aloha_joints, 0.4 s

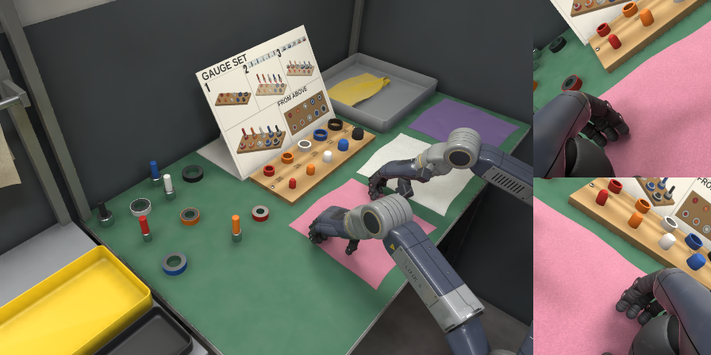R joints -65 21 44 94 -21 -70 20, 493 2 856, 2 12 -99, 100 0 2, 47, tips 15 16 125, 21 78 125, 4 78 125, -13 78 121, -28 80 109. L joints 65 28 -77 101 26 -66 15, 503 192 858, 2 -13 -99, -99 11 -3, 47, tips 15 -15 124, 21 -78 126, 4 -78 125, -12 -78 122, -28 -80 109. Torso joints 606. Base. Camera 183 779 1602, 51 -56 -65, -74 -67 0
[1.141, 0.497, -1.348, 1.762, 0.460, -1.158, 0.262, 0.49, 0.015, -0.015, 0.124, 0.021, -0.078, 0.126, 0.004, -0.078, 0.125, -0.012, -0.078, 0.122, -0.028, -0.080, 0.109, -1.134, 0.365, 0.767, 1.645, -0.370, -1.229, 0.356, 0.49, 0.015, 0.016, 0.125, 0.021, 0.078, 0.125, 0.004, 0.078, 0.125, -0.013, 0.078, 0.121, -0.028, 0.080, 0.109, 0.606, 0.000, 0.000, 0.000]

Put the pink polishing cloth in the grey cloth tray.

[1.139, 0.494, -1.349, 1.753, 0.457, -1.150, 0.260, 0.49, 0.015, -0.015, 0.124, 0.021, -0.078, 0.126, 0.004, -0.078, 0.125, -0.012, -0.079, 0.122, -0.027, -0.080, 0.109, -1.134, 0.363, 0.767, 1.638, -0.370, -1.222, 0.358, 0.49, 0.015, 0.015, 0.125, 0.021, 0.079, 0.125, 0.004, 0.077, 0.126, -0.013, 0.078, 0.121, -0.027, 0.081, 0.109, 0.606, 0.000, 0.000, 0.000]
